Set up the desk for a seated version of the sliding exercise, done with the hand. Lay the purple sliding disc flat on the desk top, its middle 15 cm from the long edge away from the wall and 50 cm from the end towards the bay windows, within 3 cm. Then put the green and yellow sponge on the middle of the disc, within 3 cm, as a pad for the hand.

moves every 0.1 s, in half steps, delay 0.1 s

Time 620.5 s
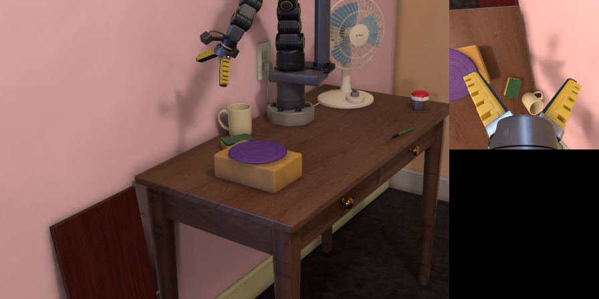C522 R485615692447584506449463577088e525544726

hold
R502504493503494503500
R506512479506484506500
R508520468508474510500
R510522461508468512500
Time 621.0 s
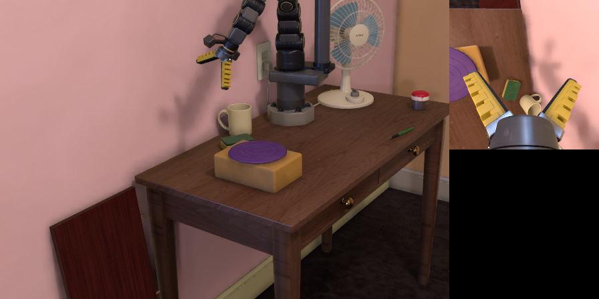C522 R486618687442581502441456568088e528546723

R511524458511466513500
R511526456513466515500
R513526456513464515500
R513526458511464513500
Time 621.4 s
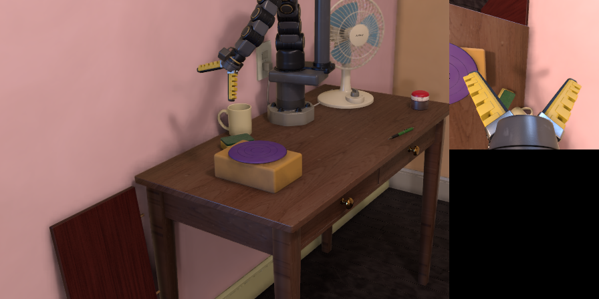C522 R488624677434575492431444546088e533552716

R513524458511466513500
R513524458511466513500
R515526457511464513500
R514524459511464515500
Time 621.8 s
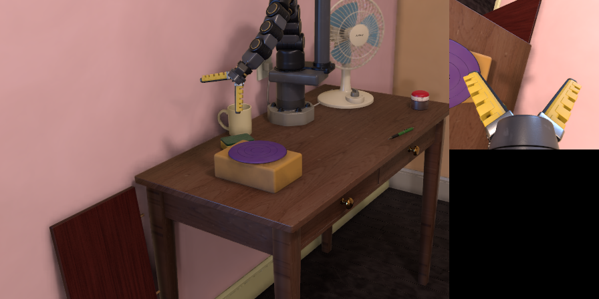C522 R491629670431570483428435526088e538559711

R515524457511464513500
R515526457511466513500
R511526458511466515500
R513524458511464515500
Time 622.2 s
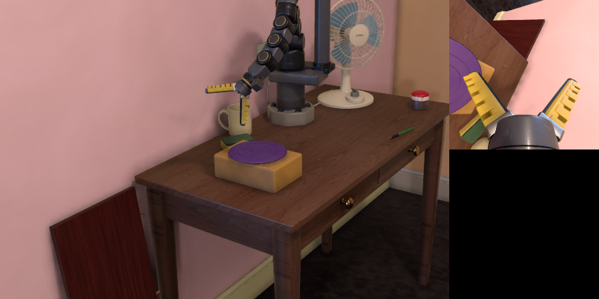C522 R494635659430564468433426498088e542566707

R513522456511464513500
R511524456511466513500
R507526458511466513500
R506526456511464513500
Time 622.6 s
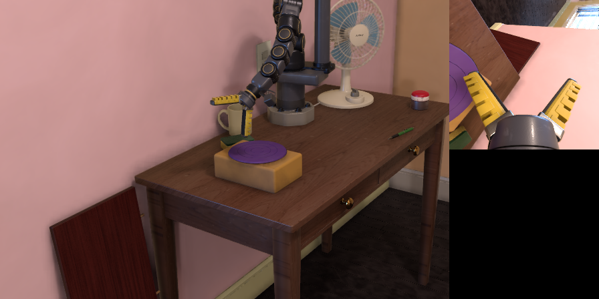C522 R496640651433561457442421479088e542573704

R499522460511468513500
R493520466510472511500
R492514477507480508500
hold
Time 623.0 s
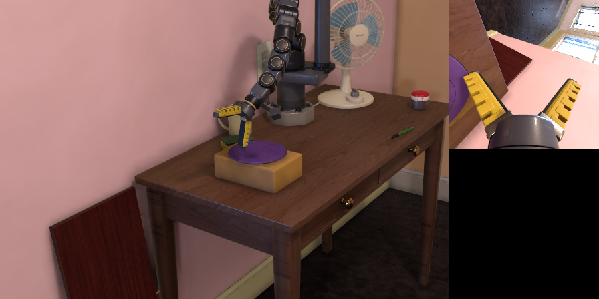C522 R495644644438559448455419462088e539579702

hold
hold
R497504499
R488522489
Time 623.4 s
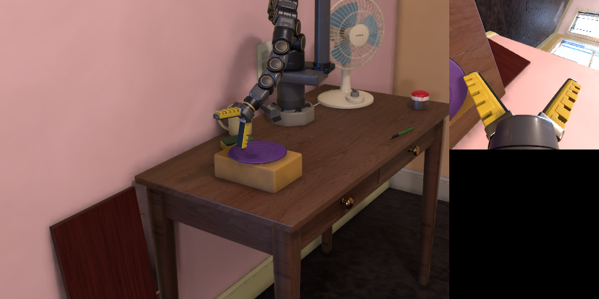C522 R495644644438559448455419462088e539579702

R480542484
R484546491
R497536499
R507518508
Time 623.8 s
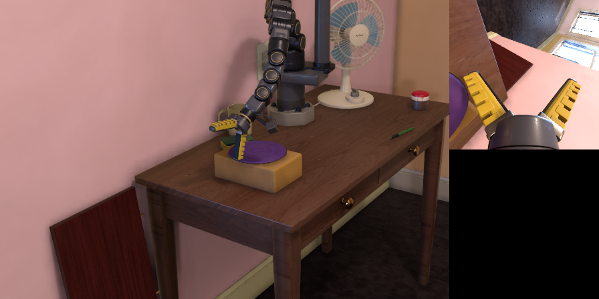C522 R492652642438559448455419462088e534587700

R516508516
R518500521
R519500525
R519500525
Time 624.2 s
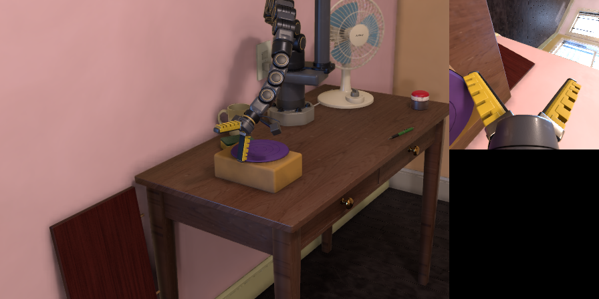C522 R496653647438558448455419462088e539586702

R518498523
R513480515
R510462509500500500460
R518464517499500503460
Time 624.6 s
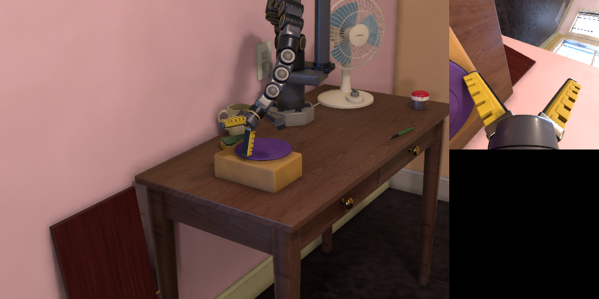C522 R499649650438559448455419462088e544582705

R535478530496502506460
R557482544492504509463
R572480558491506511500
R580486568491506511500e620508550
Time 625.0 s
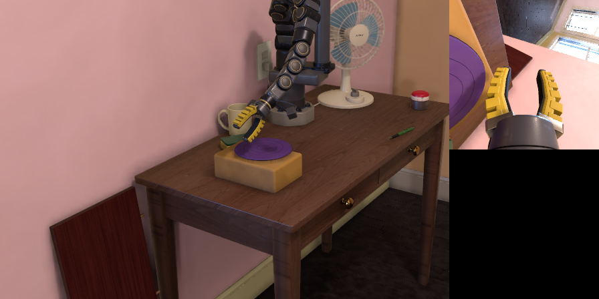C522 R512644661433551446460414468039e562581712

R581492572491506511500e616508550
R583502571491506511500e607514548
R582510569492506513500
R581520572491506511500
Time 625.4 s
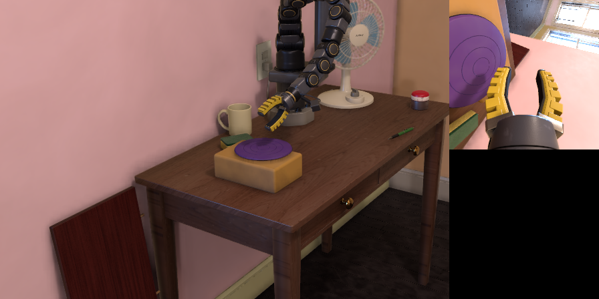C522 R527643674427542446467409475039e586585724

R577526573491506511500
R577532573491506511500
R572538571493506511500
R558536559495506510500
